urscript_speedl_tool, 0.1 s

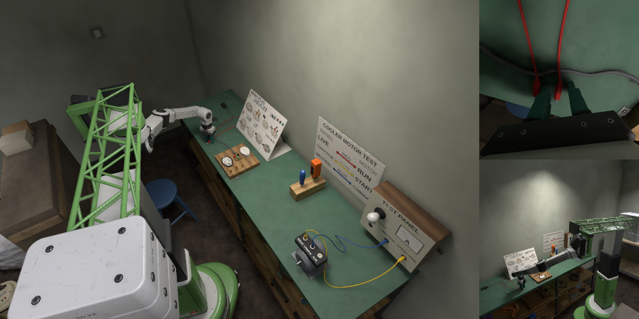R -344 1323 1469, -2 100 -5, 89 0 -45, 35. Base. Camera 1336, -7 72 69, 99 10 0

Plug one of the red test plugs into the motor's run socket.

speedl(in_tool([0.003, 0.001, 0.008, 0.00, 0.00, 0.00]), a=5)
rq_move(255)
set_base([0.000, 0.000, 0.00])
